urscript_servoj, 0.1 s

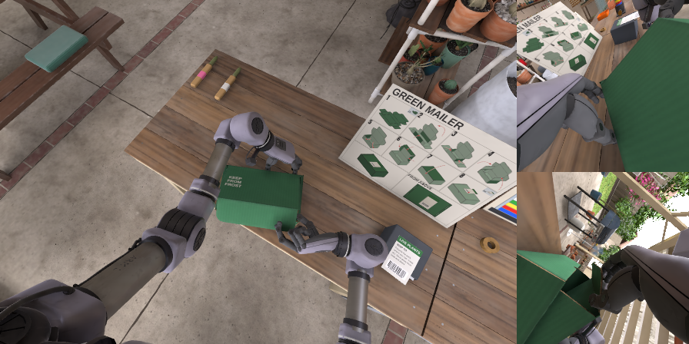R joints -8 4 85 -90 94 -11, 348 -26 138, 54 84 -6, -84 54 -1, 38, tips 20 23 124, 23 79 126, 5 72 125, -11 40 60, -27 38 54. L joints 27 -3 63 -146 87 108, 517 37 70, -13 -3 -99, -26 97 1, 71, tips 14 -7 126, 25 -95 126, 5 -92 126, -11 -40 61, -27 -38 56. Torso joints 684. Base. Camera 213 17 811, 34 11 -93, 31 -95 0
servoj([-0.1374, 0.0661, 1.4891, -1.5756, 1.6395, -0.1898]) # right
rq_move(155) # right
set_thumb([0.020, 0.023, 0.124]) # right
set_index([0.023, 0.079, 0.126]) # right
set_middle([0.005, 0.072, 0.125]) # right
set_ring([-0.011, 0.040, 0.060]) # right
set_little([-0.027, 0.038, 0.054]) # right
servoj([0.4725, -0.0505, 1.1020, -2.5403, 1.5131, 1.8804]) # left
rq_move(65) # left
set_thumb([0.014, -0.007, 0.126]) # left
set_index([0.025, -0.095, 0.126]) # left
set_middle([0.005, -0.092, 0.126]) # left
set_ring([-0.011, -0.040, 0.061]) # left
set_little([-0.027, -0.038, 0.056]) # left
set_torso([0.684])
set_base([0.000, 0.000, 0.0000])

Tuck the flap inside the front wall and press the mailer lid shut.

servoj([-0.1233, 0.0605, 1.4779, -1.5872, 1.6204, -0.3250]) # right
rq_move(160) # right
set_thumb([0.015, 0.022, 0.124]) # right
set_index([0.022, 0.073, 0.125]) # right
set_ring([-0.011, 0.041, 0.062]) # right
set_little([-0.027, 0.039, 0.056]) # right
servoj([0.4703, -0.0507, 1.1029, -2.5415, 1.5167, 1.8785]) # left
rq_move(46) # left
set_thumb([0.015, -0.001, 0.125]) # left
set_middle([0.005, -0.095, 0.126]) # left
set_ring([-0.011, -0.040, 0.060]) # left
set_little([-0.027, -0.038, 0.055]) # left
set_base([0.000, 0.000, 0.0001])
